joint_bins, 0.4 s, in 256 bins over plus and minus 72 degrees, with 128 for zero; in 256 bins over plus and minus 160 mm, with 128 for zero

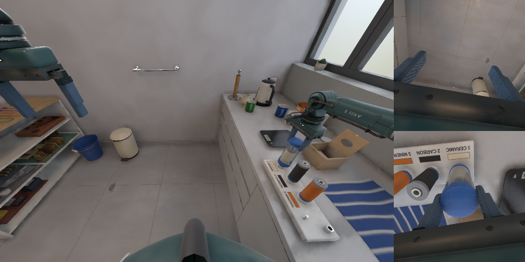R joints 89 56 -96 65 -88 85 -90, 538 -451 192, -1 -2 -100, 99 16 -1, 56. L joints 143 61 -114 103 -61 107 -138, 380 316 454, 0 0 -100, 0 100 0, 110. Torso joints 460. Base. Camera 116 -1 600, 79 -1 -62, -1 -100 0

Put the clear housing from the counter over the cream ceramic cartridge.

127 128 128 127 129 127 127 106 128 128 128 128 128 128 128 255 128 128 128 128
